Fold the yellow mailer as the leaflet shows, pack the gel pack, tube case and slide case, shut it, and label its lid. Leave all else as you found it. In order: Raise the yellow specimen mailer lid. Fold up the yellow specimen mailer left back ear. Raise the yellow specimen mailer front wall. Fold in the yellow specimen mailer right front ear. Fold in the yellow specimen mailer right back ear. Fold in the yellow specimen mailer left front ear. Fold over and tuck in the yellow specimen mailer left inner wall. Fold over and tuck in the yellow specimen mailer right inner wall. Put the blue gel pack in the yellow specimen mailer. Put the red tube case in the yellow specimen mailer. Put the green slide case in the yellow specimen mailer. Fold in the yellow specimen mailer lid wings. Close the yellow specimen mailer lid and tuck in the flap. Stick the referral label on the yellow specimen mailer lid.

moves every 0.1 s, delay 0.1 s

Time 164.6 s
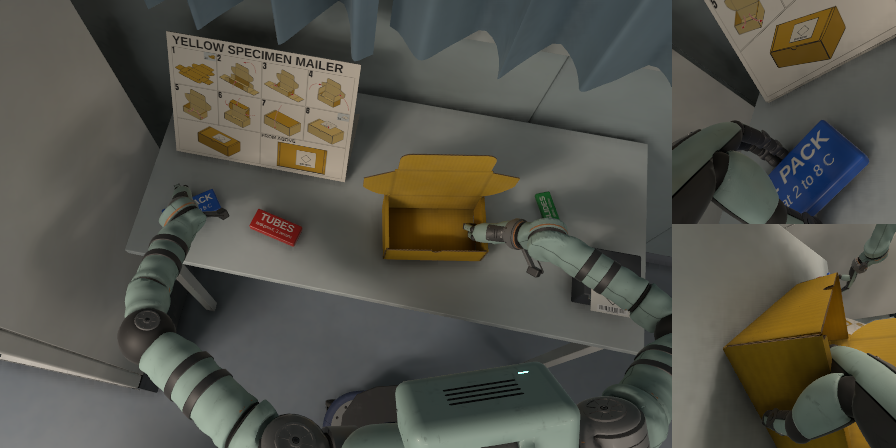C570 R583812360503588547400499508005t513531604i518548605m504549603e656759289 L416813374500600501543501410063t513497604i518422606m504420605e424735286

Lt500499500
Lt500501500i500501500m500502500
Lt500498500i500503500m500504500
hold
Lt500500499i500500499m499500500
Lt500495500i500501500m500501500
Lt500489500i500505500m500504500
Lt500500501i500502500m500502500
Lt500501500i500500499
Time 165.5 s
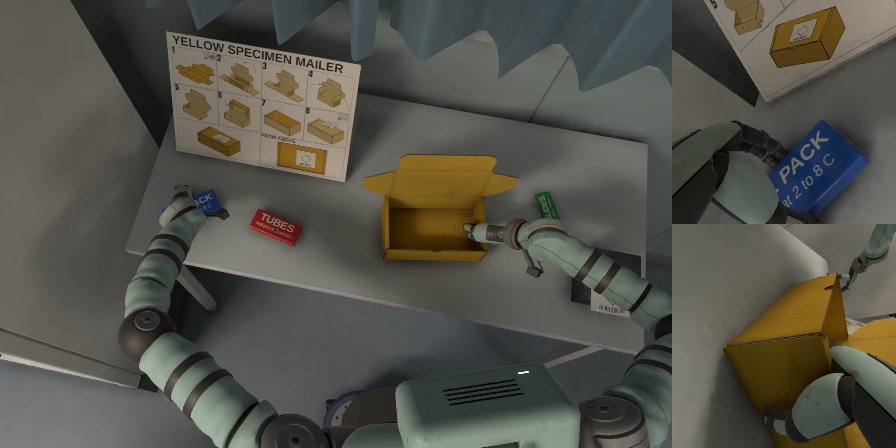C570 R583812360503588547400499508005t513531604i518548605m504549603e656759289 L416813374500600501543501410056t513493604i518424605m503424605e424735286

Lt500494500i500503500m500502500
Lt501486499i500507501m500504500
Lt501482498i500510500m500506499
Lt501484498i500510500
Lt501484498i500512499m500508499
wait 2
Lt500483498m500506500
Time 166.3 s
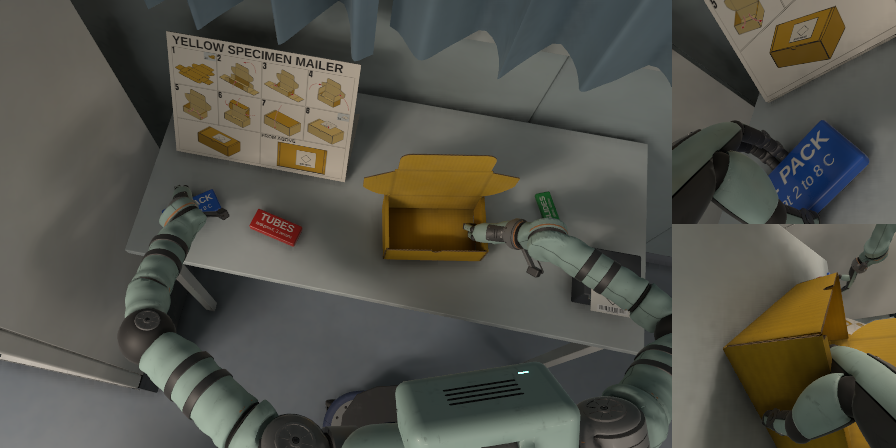C570 R583812360503588547400499508005t513531604i518548605m504549603e656759289 L416813374500600501543501410053t513492605i518427605m503427605e424735286

hold
hold
L513478496
L526459494
L534456493500501501500
